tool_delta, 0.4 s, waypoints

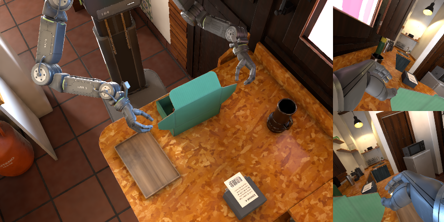R -115 1110 531, 91 40 -12, -9 -10 -99, 18, tips 13 26 104, 17 57 105, 4 57 105, -10 59 103, -23 60 92. L 254 1107 713, -43 37 -82, -89 1 46, 24, tips 13 -21 105, 18 -57 105, 3 -57 105, -10 -58 102, -23 -60 92. Base. Camera 1307, -4 89 46, 100 5 0

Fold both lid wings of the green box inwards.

R500517503504504511505t500495500i500501501m500500500r500500500l500500500 L500500500500500500501t500500499i500499500m500500500r500500500l500500500 B500500500
